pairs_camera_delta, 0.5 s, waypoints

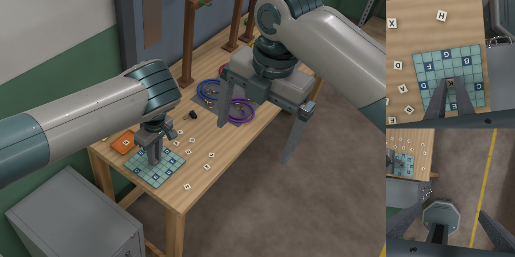R 113 17 679, -6 68 73, 78 48 -39, 128. L -128 104 1214, -6 68 73, -62 55 -56, 18. Camera 989, 6 -68 -73

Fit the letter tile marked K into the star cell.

R: position x=+0 y=+0 z=+0 rotation rx=+0.0 ry=+0.0 rz=+0.0 | L: position x=+0 y=+4 z=+4 grip=-8
